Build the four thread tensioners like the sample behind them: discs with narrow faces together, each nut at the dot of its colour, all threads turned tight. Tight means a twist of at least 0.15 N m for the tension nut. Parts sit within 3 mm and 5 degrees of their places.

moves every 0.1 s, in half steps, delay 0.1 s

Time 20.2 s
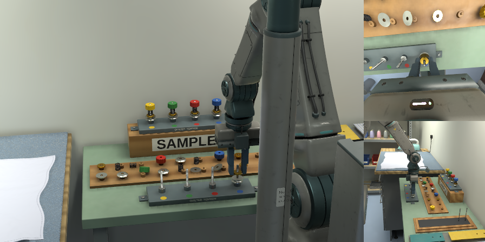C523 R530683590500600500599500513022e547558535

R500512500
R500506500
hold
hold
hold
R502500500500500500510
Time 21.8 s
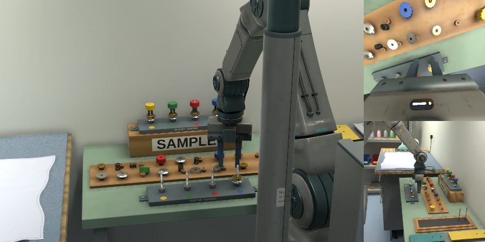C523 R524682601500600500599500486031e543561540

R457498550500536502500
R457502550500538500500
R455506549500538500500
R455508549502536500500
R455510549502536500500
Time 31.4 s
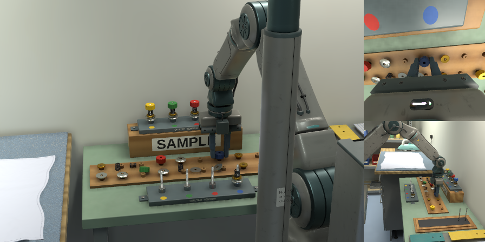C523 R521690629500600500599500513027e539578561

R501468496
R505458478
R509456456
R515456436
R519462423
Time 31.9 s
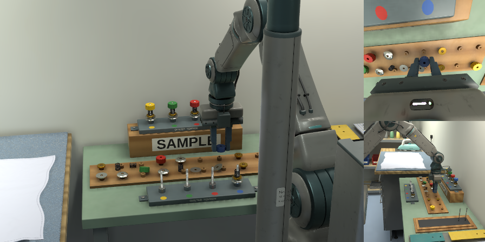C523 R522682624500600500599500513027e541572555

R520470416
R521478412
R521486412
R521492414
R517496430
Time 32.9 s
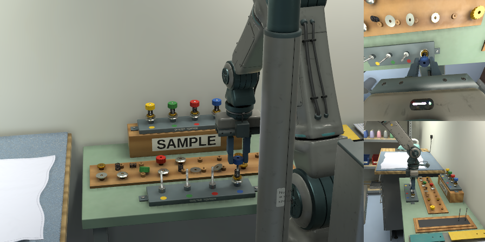C523 R530674590500600500599500513027e548555529

R500504502
R500508502
R500514500
R500518500
R500518500
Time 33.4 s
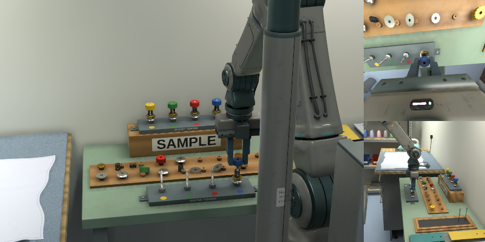C523 R530676590500600500599500513027e548556530

R500514500
R500508500
hold
hold
R500502500500544500500
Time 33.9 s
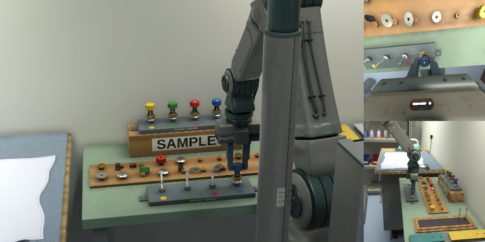C523 R530679590500600500599500513027e547557532

R500502500500590500500
R500502500500610500500
R500502500500612500500
R498502500500610500500
R499502502500610500500
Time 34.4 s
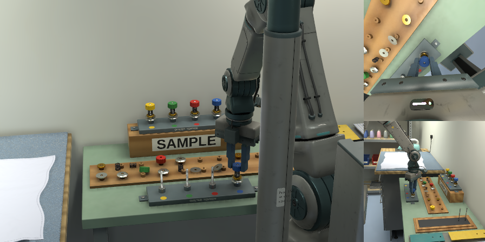C523 R530679590500600500576500435027e543557531

R499502502500610500500
R499502502500612500500
R499502502500612500500
R499502502500610500500
R499502502500610500500
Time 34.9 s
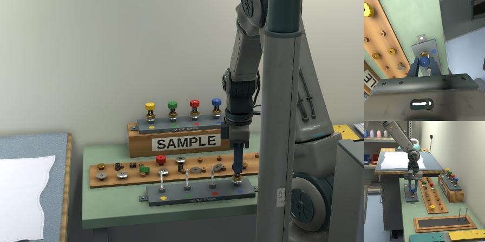C523 R530679590500600500483500401027e537557529

R499502502500612500500
R499502504500612500500
R499502504500604500500
R499502504500564500500
R499502504502524500500
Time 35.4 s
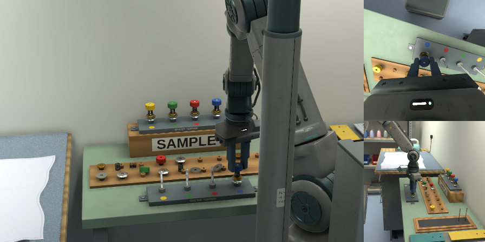C523 R530679590500600500409500457027e529559527

hold
hold
R500500500500500500500
hold
hold
hold
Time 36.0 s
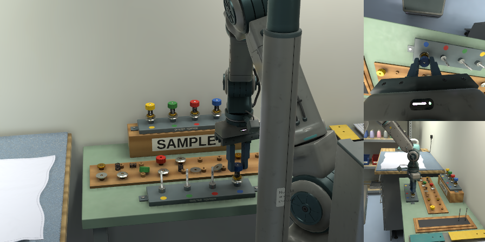C523 R530679590500600500408500462027e529559527

R500500502500500500510
hold
hold
hold
R500500500500496500500
R500500500500464500500
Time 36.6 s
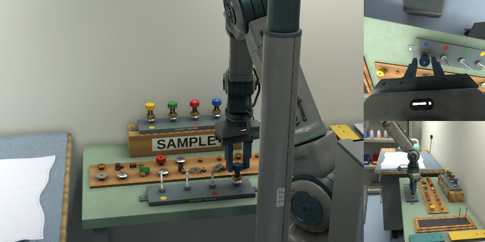C523 R530679590500600500408500461037e529559527

R500502502502422500500
R500502502500398502500
R500500500500394500500
R500500500500392500500
R500500500500392500500
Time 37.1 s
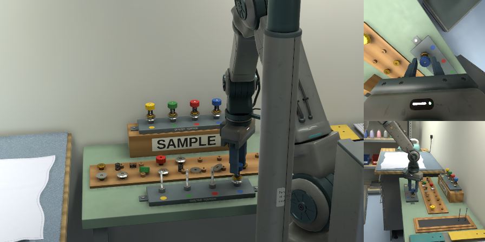C523 R530680590500600500462500407037e534558529

R500500500500392500500
R500500500500392500500
R500500500500394500500
R500498500500394500500
R500498500500392500500
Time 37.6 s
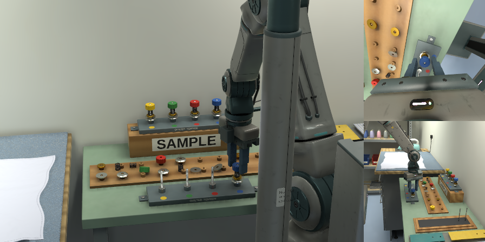C523 R530680590500600500559500419037e540557531

R500500500500392500500
R500500500500394500500
R500500500500394500500
R500500500500392500500
R500500500500392500500
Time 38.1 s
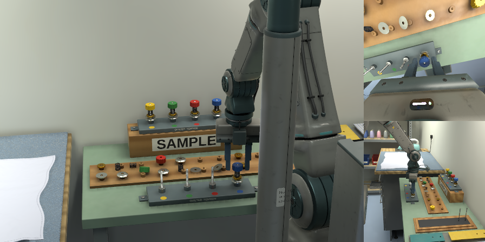C523 R530679590500600500600500507037e546557532

R500500500500392500500
R500500498500392500500
R500500500500392500500
R502500500500394500500
R500500500500394500500
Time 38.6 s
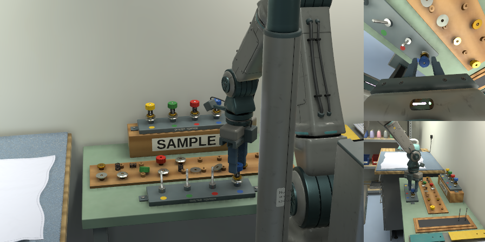C523 R530679590500600500546500589037e552557534

R500500500500392500500
R500500500502392500500
R500500500502392500500
R500500498500392500500
R500500500500394500500
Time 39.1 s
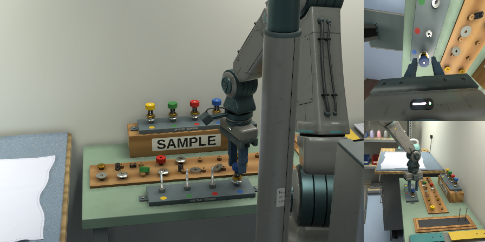C523 R530679590500600500449500586037e557557536

R500500500500394500500
R500500500500392500500
R500500500500392502500
R502500500500396502500
R502498500500430500500
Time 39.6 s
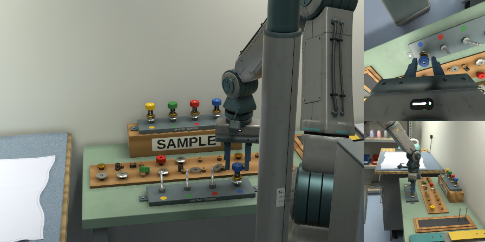C523 R530680590500600500400500503037e565559538

R500500500500472500500
hold
hold
R500500500500500500463
hold
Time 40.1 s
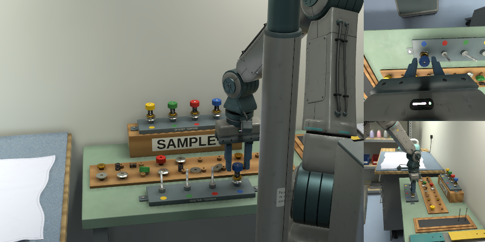C523 R530680590500600500402500481036e568560539

hold
hold
R500500500500504500500
R500500500500538500500
R500500500500580500500
R500500500500602500500
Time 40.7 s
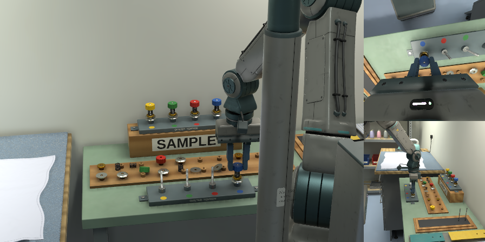C523 R530680590500600500400500501026e567559539

R500500500500606500500
R500500500498608500500
R500500500498608500500
R498500500500606500500
R498500500500606500500
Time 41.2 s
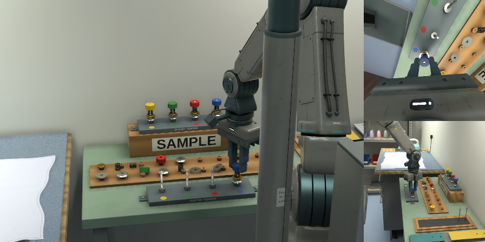C523 R530680590500600500447500585026e559558536

R498500500498608500500
R498500500498608500500
R498500500500608500500
R498500500500608500500
R498500500498608500500
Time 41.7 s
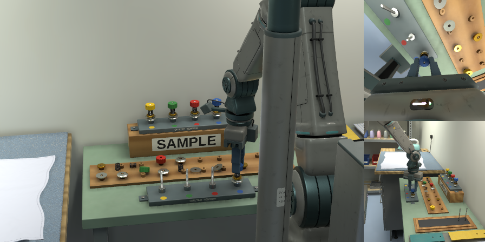C523 R530680590500600500544500590026e553557534

R499500502498606500500
R499500502500606500500
R499500502500608500500
R500500502500608500500
R500500502500608500500
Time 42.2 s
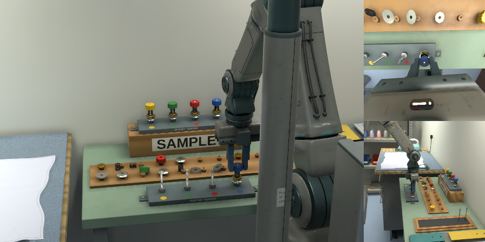C523 R530680590500600500599500510026e547557532

R500500502500608500500
R500500502500606500500
R500500502500606500500
R500500502500608500500
R500500502500608500500
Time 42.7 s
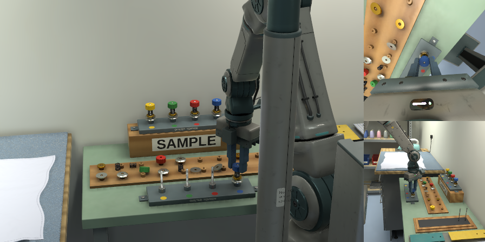C523 R530680590500600500562500421026e542557531

R500500502500608500500
R500500502500608500500
R502500501500608500500
R502500501500608500500
R502500501500608500500
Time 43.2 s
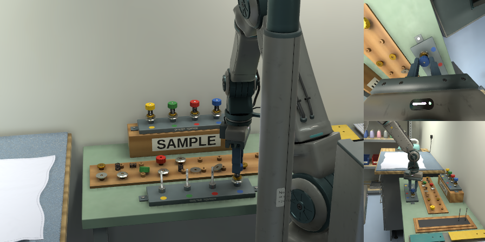C523 R530680590500600500465500406026e535558529

R502500501500606500500
R502500500500604500500
R502500500500572500500
R502500500500528500500
hold
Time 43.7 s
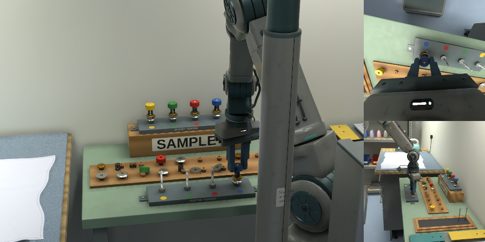C523 R530680590500600500408500461026e529559527

hold
R502500500500500500511
hold
hold
hold
R498500500500482500500
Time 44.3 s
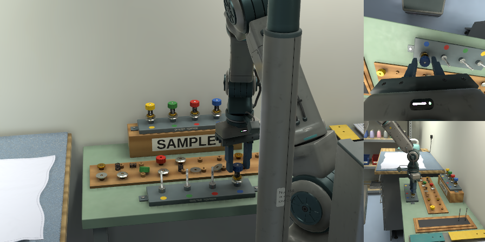C523 R530680590500600500408500462037e529559527

R500500500500442500500
R500500500500408500500
R500500500500394500500
R500500500500392500500
R500500500500392500500
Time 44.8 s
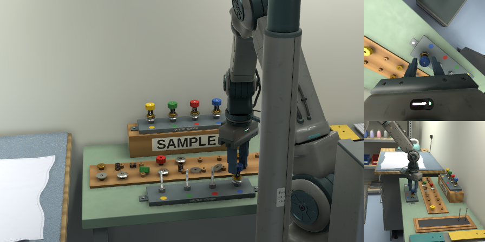C523 R530680590500600500445500417037e533558529

R500500500500392500500
R500500500500392500500
R500500500500394500500
R500500500500394500500
R500500500500392500500
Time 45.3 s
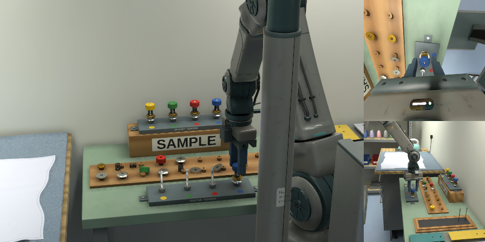C523 R530680590500600500541500409037e540557531

R500498500500392500500
R500498500500392500500
R500500500500394500500
R500500500500394500500
R500500500500392500500
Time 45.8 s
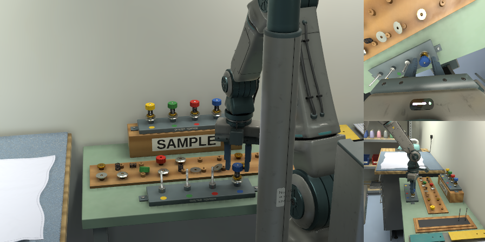C523 R530680590500600500599500487037e545557532

R500500500500392500500
R500500500500392500500
R500500500500392502500
R500500500500394502500
R502500500500394500500
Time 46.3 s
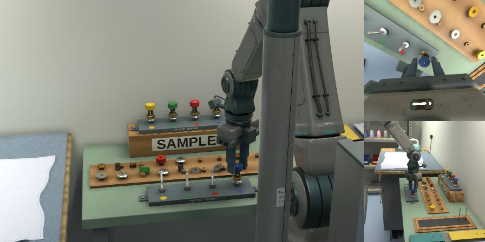C523 R530680590500600500563500577037e551557534

R500500500502392500500
R500500500502392500500
R500500500500392500500
R500500500500394500500
R500500500500394500500
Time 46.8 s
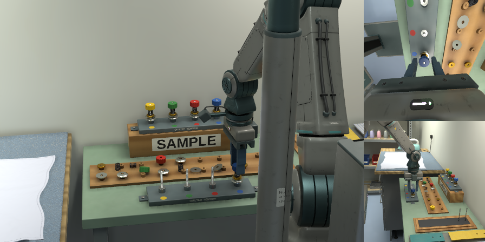C523 R530680590500600500468500595037e557557536

R500500498500392500500
R500500500500392500500
R500500500502392500500
R500500500502392501500
R500500500500410500500
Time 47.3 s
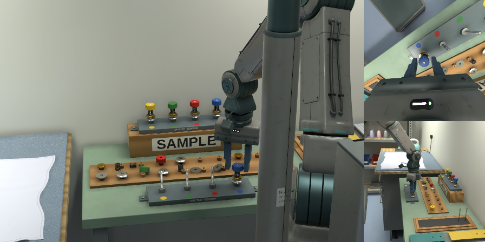C523 R530680590500600500403500523037e564559538

R502500500500452500500
R500500500
hold
hold
R500500500500500500463
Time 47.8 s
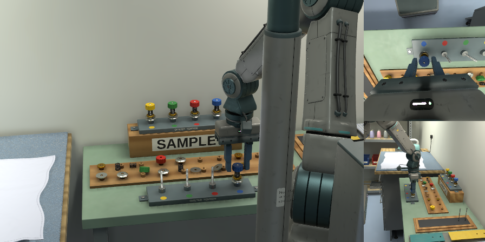C523 R530680590500600500402500481037e568560539

hold
hold
hold
R500500500500518500500
R500500500498558500500
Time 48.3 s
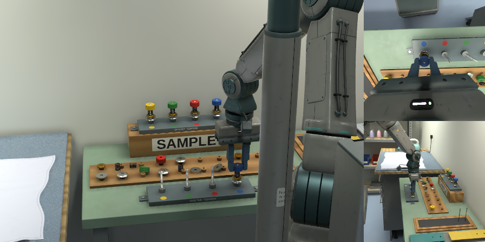C523 R530680590500600500402500481025e568560539

R500500500498592500500
R500500500498606500500
R500500500500608500500
R500500500500608500500
R500500500498608500500
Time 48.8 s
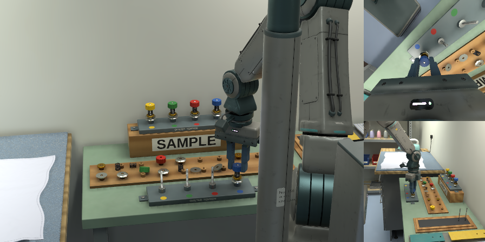C523 R530680590500600500418500557025e561558537

R498500500498608500500
R498500500498606500500
R498500500498606500500
R498500500498608500500
R498500500498608500500
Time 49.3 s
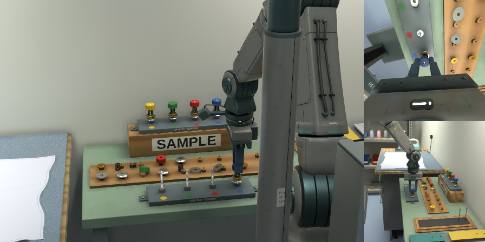C523 R530680590500600501505499600025e555557535

R498500500498608500500
R498500500499608502500
R499500502499608502500
R500500502499608502500
R500500502500606502500
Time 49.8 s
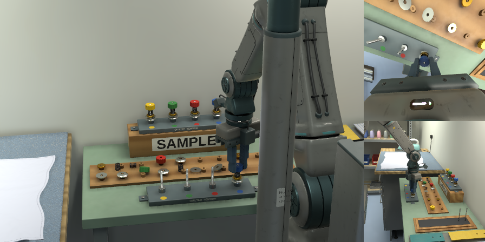C523 R530680590500600500587500549025e549557533

R500500502500606500500
R500500502500608500500
R500500502500608502500
R500500502500608502500
R500500502500608500500
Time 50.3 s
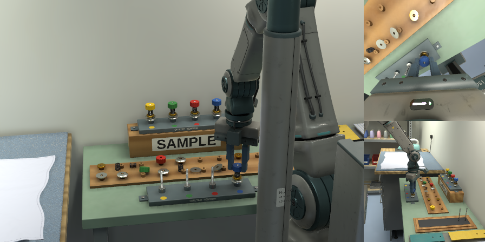C523 R530680590500600500588500452025e543557531

R500500502500608500500
R500500502500608500500
R500500502500608500500
R500500502500608500500
R500500502500606500500
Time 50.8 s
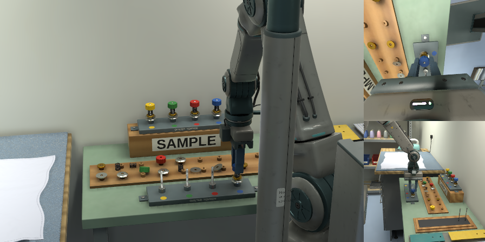C523 R530680590500600500505500400025e537557530

R502500501500606500500
R502500501500608500500
R502502501500608500500
R502500501500590500500
R502500500500550500500
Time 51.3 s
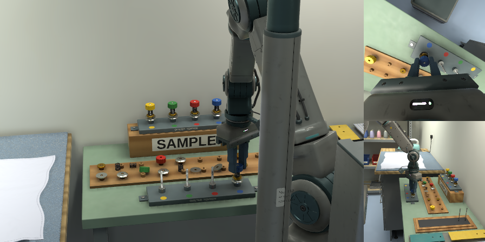C523 R530680590500600500418500443025e530559528

hold
hold
R500500500500500500512
hold
R500500500500496500500
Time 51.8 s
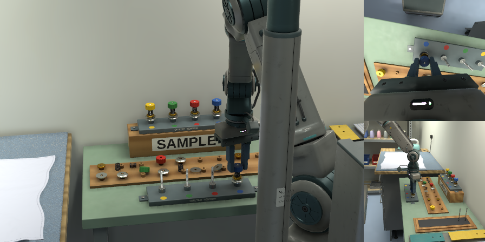C523 R530680590500600500407500462038e528559527

R500502500500462500500
R500500500500420500500
R502500500500398500500
R502500500500392500500
R500500500500392500500
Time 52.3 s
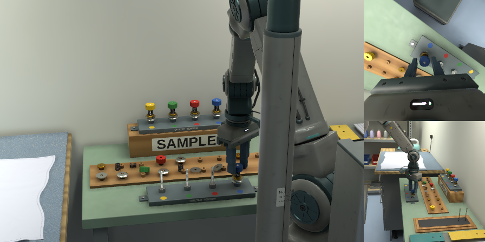C523 R530680590500600500436500423037e532558528

R500500500500392500500
R500500500500392500500
R500500500500394500500
R500500500500394500500
R500498500500392500500
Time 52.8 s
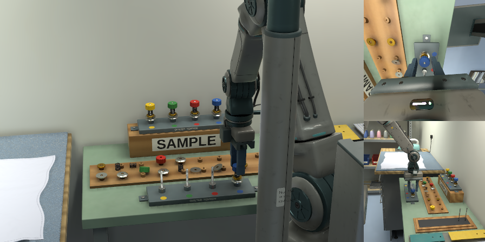C523 R530680590500600500532500405037e539557530

R500498500500392500500
R500500500500394500500
R500500500500394500500
R500500500500392500500
R500500500500392500500
